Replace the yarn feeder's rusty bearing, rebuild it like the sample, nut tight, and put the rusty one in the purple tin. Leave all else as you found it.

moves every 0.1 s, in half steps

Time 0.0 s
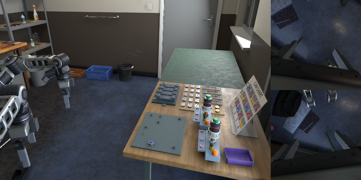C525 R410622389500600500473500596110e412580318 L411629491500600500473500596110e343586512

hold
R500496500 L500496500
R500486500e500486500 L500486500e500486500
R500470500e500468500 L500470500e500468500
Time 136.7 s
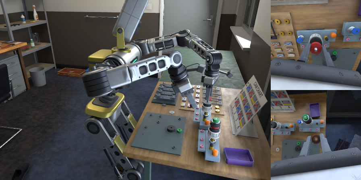C525 R558606439547588498495500400025e469565405 L594633504500600499448499415033e570567571

L500500500
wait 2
L500512500
L500526500
L500530500
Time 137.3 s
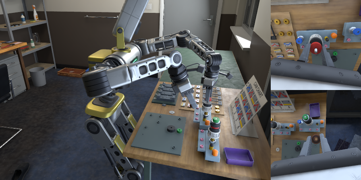C525 R558606439547588498495500400025e469565405 L594634504500600500448500415033e571568571

L500522500
L500512500
hold
hold
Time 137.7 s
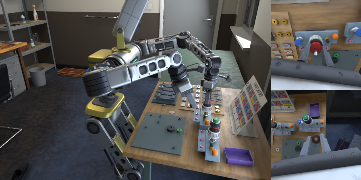C525 R558606439547588498495500400025e469565405 L594638504500600500448500415033e571569571

L500500500500502500513
hold
hold
hold
L500492500
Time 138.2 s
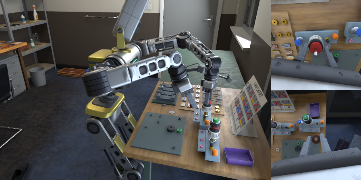C525 R558606439547588498495500400025e469565405 L594638504500600500447500415046e571569571

L500478500
L500456500
L500434500
L493432497
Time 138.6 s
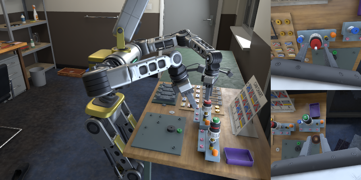C525 R558606439547588498495500400025e469565405 L594632504500600500447500415046e570565571

L480450494
L458474486
L435494479e491478489
L423518474
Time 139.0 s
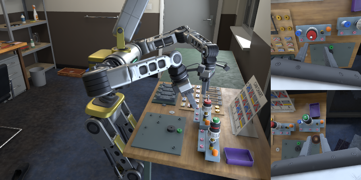C525 R558606439547588498495500400025e469565405 L586623501500600500447500415046e568560571

L421540474
L423560477501498502504
L424568476
L427570477500500500504
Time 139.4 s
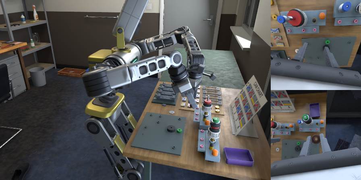C525 R558606439547588498495500400025e469565405 L571632496500600500448500415050e568562566

L427572477
L427572477
L429570476
L435572479500500500504
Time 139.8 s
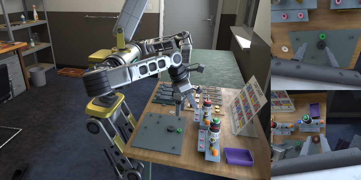C525 R558606439547588498495500400025e469565405 L556647491500600500448500415051e567567556

L445572482
L459562487
L481546493
L496530498
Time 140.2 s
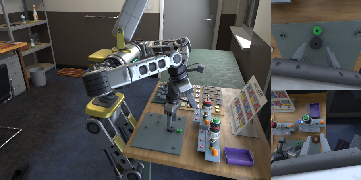C525 R558606439547588498495500400025e469565405 L545661488500600501448501415055e565574548

hold
hold
hold
hold
L500516500
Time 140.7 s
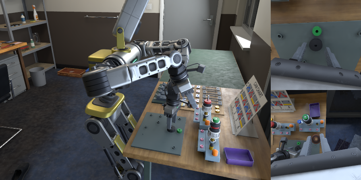C525 R558606439547588498495500400025e469565405 L545664488500600500448500415055e565575548

L500532500
L498534501
L498526501
L500514500
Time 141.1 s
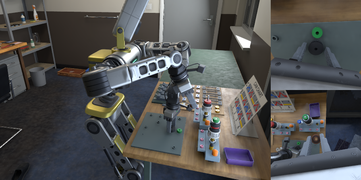C525 R558606439547588498495500400025e469565405 L545670488500600500448500415055e565579547

L500506500
hold
hold
L500500500500500500477
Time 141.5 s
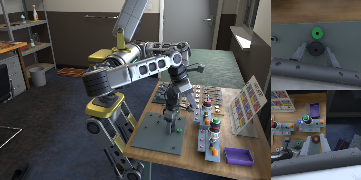C525 R558606439547588498495500400025e469565405 L545671488500600500448500415055e565579547

hold
hold
hold
L500496500
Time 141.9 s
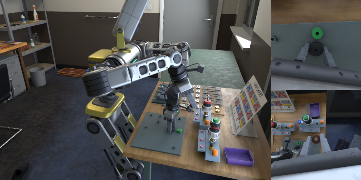C525 R558606439547588498495500400025e469565405 L545671488500600500448500415040e565579547

L500482500
L503464501500500500490
L512440504e504462518
L526422508e506452529
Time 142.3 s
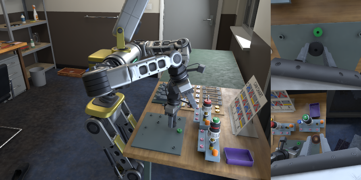C525 R558606439547588498495500400025e469565405 L547661488500600500448500415040e565575549

L546416514e510452543
L562420521e513462551
L571422524e512468554
L574422525e507468550
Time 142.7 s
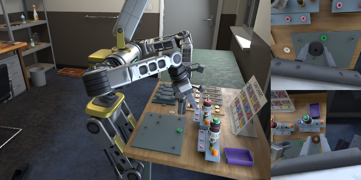C525 R558606439547588498495500400025e469565405 L560644493500600500448500415040e567566559

L576420524e504470545
L574422525e501474539
L573424523e499476533
L576428524
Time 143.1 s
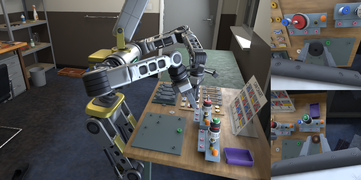C525 R558606439547588498495500400025e469565405 L574629497500600500448500415040e568560568

L584446526500500500500
L585472528
L570498523
L550516516
